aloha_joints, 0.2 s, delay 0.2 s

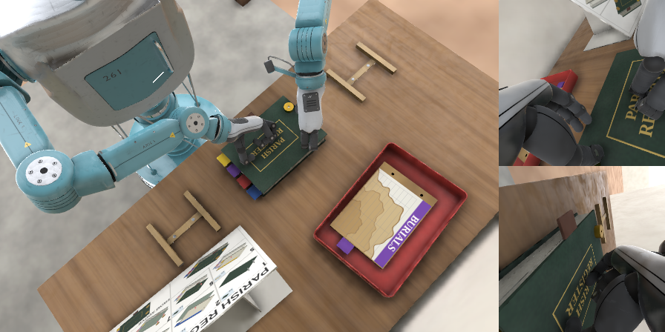R joints 103 5 -107 98 43 -39 14, 503 141 859, 58 5 -81, -9 100 0, 30, tips 15 16 107, 16 78 107, 6 44 74. L joints 91 67 -85 115 68 -48 24, 541 244 880, 6 -4 -100, -86 51 -8, 31, tips 17 -26 124, 24 -72 126, 7 -71 125. Torso joints 213. Base. Camera 807 -22 1711, -33 12 -94, 59 80 -10
[1.591, 1.162, -1.489, 2.002, 1.189, -0.838, 0.419, 0.32, 0.017, -0.026, 0.124, 0.024, -0.072, 0.126, 0.007, -0.071, 0.125, 1.806, 0.085, -1.870, 1.714, 0.759, -0.679, 0.239, 0.31, 0.015, 0.016, 0.107, 0.016, 0.078, 0.107, 0.006, 0.044, 0.074, 0.213, 0.000, 0.000, 0.000]

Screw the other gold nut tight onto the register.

[1.592, 1.205, -1.485, 1.978, 1.269, -0.851, 0.323, 0.37, 0.013, -0.020, 0.124, 0.024, -0.072, 0.126, 0.007, -0.071, 0.125, 1.797, 0.085, -1.879, 1.706, 0.756, -0.672, 0.235, 0.31, 0.016, 0.016, 0.108, 0.017, 0.077, 0.108, 0.006, 0.044, 0.074, 0.213, 0.000, 0.000, 0.000]
